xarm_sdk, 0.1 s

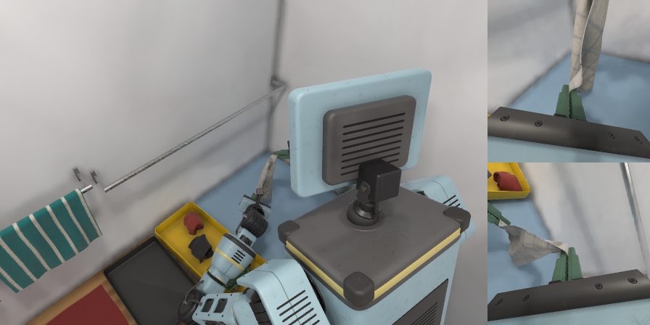R 531 -110 316, 79 36 -49, 55 -6 84, 2. L 498 3 165, 74 -52 -43, -66 -66 -35, 2. Base. Camera -122 456 1099, 60 -39 -70, -52 -85 2
right.set_servo_cartesian([530.6, -109.6, 315.9, 120.5, -13.9, 106.4])
right.set_gripper_position(14)
left.set_servo_cartesian([497.9, 3.0, 164.8, -141.2, -56.4, -78.8])
left.set_gripper_position(14)
base.move(0.0, 0.0, 0.0)

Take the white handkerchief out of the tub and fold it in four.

right.set_servo_cartesian([529.4, -120.0, 309.0, 121.0, -12.5, 104.4])
right.set_gripper_position(22)
left.set_servo_cartesian([502.6, 10.9, 170.5, -137.3, -50.1, -83.0])
left.set_gripper_position(22)
base.move(0.1, 0.1, 0.0)
